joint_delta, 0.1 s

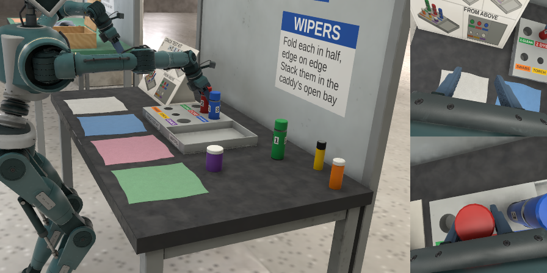R joints 94 11 -103 52 -100 59 -135, 704 -87 953, 51 2 -86, 4 -100 0, 45. L joints 130 60 -104 130 -90 83 -111, 415 220 1106, 50 1 -86, 0 -100 0, 66. Torso joints 377. Base. Camera -145 -1821 1500, 41 84 -35, 91 -42 5

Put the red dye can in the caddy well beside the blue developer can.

R497500501498502499498495 L500500500499500500500500 B500500500
